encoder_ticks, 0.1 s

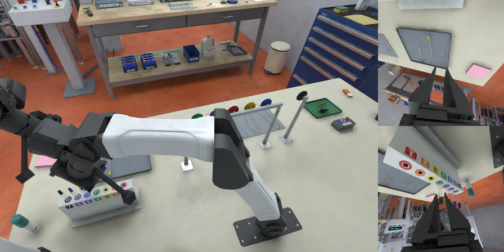R joints 71 33 60 55 97 10, 236 172 147, 29 46 -84, -86 51 -1, 16. L joints -2 0 98 65 72 -8, 358 264 153, 29 -29 -91, 19 95 -25, 22. Camera -82 -20 647, 68 -17 -72, -24 -97 0
2856,2418,2733,2674,3151,2156,16,2026,2045,3167,2788,2872,1958,22

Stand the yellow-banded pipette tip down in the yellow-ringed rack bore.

2857,2417,2697,2708,3154,2158,22,2026,2045,3167,2788,2872,1958,22
